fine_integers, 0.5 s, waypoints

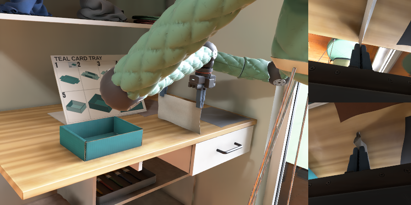R 743 -238 921, 0 0 -100, -14 -99 0, 2. L 530 -210 922, 0 0 -100, -13 -99 0, 2. Base. Camera -84 812 1221, 62 -74 -25, -75 -65 7
74305,-23840,92105,31303,-2182,-23,206,52975,-21014,92235,-31327,2121,61,213,0,0,0

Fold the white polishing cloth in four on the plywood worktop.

74805,-21037,89687,31303,-2179,-3,0,53334,-18199,89754,-31329,2152,46,0,0,-2,-2
